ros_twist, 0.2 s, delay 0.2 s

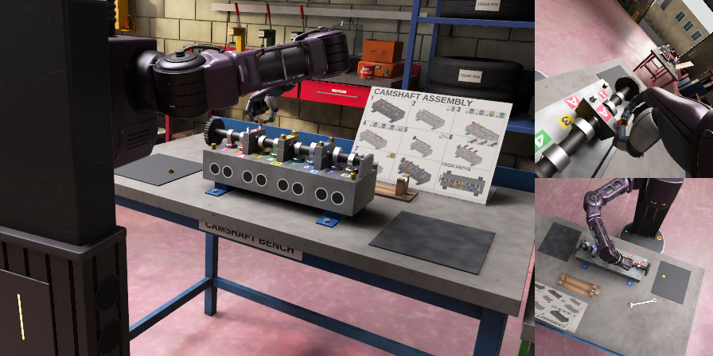R 534 -119 173, 0 0 -100, -3 100 0, 4, tips 14 26 90, 16 49 92, 6 38 53, -8 35 47, -18 34 43. Base. Camera -676 -611 445, 89 34 -31, 37 -93 5

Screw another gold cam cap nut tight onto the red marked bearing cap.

twist: {linear: {x: -0.003, y: -0.001, z: -0.017}, angular: {x: 0.00, y: 0.00, z: 0.00}}
gripper: {position: 0.000}
thumb: {thumb_x: 0.000, thumb_y: 0.000, thumb_z: 0.000}
index: {index_x: 0.000, index_y: 0.000, index_z: 0.000}
middle: {middle_x: 0.000, middle_y: 0.000, middle_z: 0.000}
ring: {ring_x: 0.000, ring_y: 0.000, ring_z: 0.000}
little: {little_x: 0.000, little_y: 0.000, little_z: 0.000}
cmd_vel: {linear: {x: 0.000, y: 0.000}, angular: {z: 0.00}}
